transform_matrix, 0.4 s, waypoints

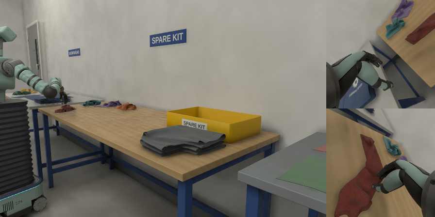R 428 -188 74, -3 -2 -100, 93 35 -4, 21, tips 13 23 104, 17 56 105, 4 56 105. L 444 219 171, 0 0 -100, -99 17 0, 57, tips 13 -5 104, 18 -74 105, 4 -74 105. Base. Camera -671 -2087 349, 79 59 -16, 60 -80 0
right matrix: -0.354 0.935 -0.033 0.428 0.935 0.354 -0.019 -0.188 -0.006 -0.038 -0.999 0.074; gripper: 0.021; thumb: 0.013 0.023 0.104; index: 0.017 0.056 0.105; middle: 0.004 0.056 0.105
left matrix: -0.170 -0.985 -0.002 0.444 -0.985 0.170 0.000 0.219 0.000 0.002 -1.000 0.171; gripper: 0.057; thumb: 0.013 -0.005 0.104; index: 0.018 -0.074 0.105; middle: 0.004 -0.074 0.105
base: 0.000 0.000 0.000

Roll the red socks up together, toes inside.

right matrix: -0.354 0.927 0.126 0.414 0.935 0.351 0.042 -0.193 -0.005 0.133 -0.991 0.074; gripper: 0.020; middle: 0.004 0.057 0.105
left matrix: -0.169 -0.986 -0.002 0.444 -0.986 0.169 0.001 0.219 -0.001 0.002 -1.000 0.171; thumb: 0.012 -0.005 0.105
